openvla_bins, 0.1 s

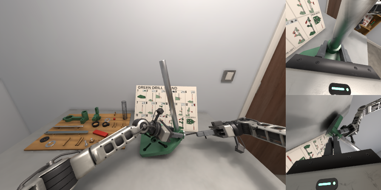R 282 196 477, -96 24 16, -22 -28 -93, 4. L 176 192 486, 89 28 35, 28 26 -92, 38. Base. Head -5 21. Camera 448, 0 -93 -36

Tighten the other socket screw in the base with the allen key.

128 127 127 98 134 132 1 128 128 128 128 128 128 2 128 128 128 128 128
